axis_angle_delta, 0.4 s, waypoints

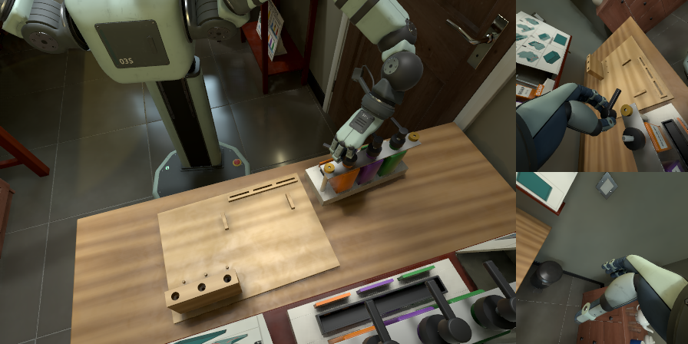R 476 -329 1239, 1 1 -100, 96 -29 0, 81, tips 13 -10 103, 18 89 104, 3 90 105, -11 90 102. L 431 479 991, 0 0 -100, -60 80 0, 15, tips 13 -25 104, 20 -52 105, 5 -53 105, -8 -36 47. Base. Camera 812 277 1536, -54 1 -84, 7 100 -3

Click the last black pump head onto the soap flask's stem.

right position: 0.0 0.0 0.0; rotation: 0.16 -0.34 0.93 0.1
left position: -1.4 2.9 1.0; rotation: 0.01 0.00 -1.00 28.9; gripper: 0.1; thumb: 0.1 -1.3 -0.4; index: -0.1 0.7 -0.2; middle: 0.0 0.6 -0.2; ring: 0.0 0.0 0.0
base: 0.0 0.0 0.0
